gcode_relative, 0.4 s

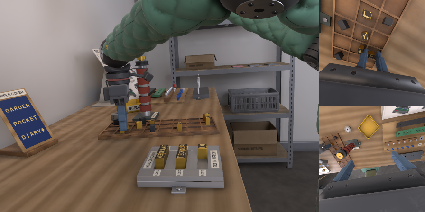R 766 -232 329, 0 0 -100, 0 -100 0, 110. L 802 117 32, 0 0 -100, -16 99 0, 24. Camera 610 861 234, 11 -97 -20, -99 -10 -7

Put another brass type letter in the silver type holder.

T2 G91 G1 X-0.6 Y0.4 Z-0.4 A0.0 B0.0 C0.0 S0.0
